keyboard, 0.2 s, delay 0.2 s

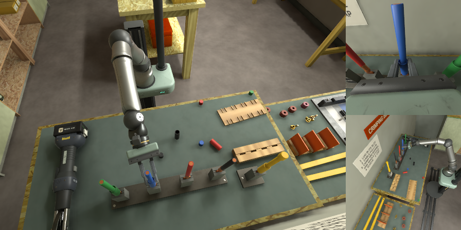R -72 664 142, 30 38 -87, -95 0 -33, 23. Base. Camera 1938, 1 85 53, 100 -1 0

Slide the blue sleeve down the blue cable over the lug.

> r1 x4
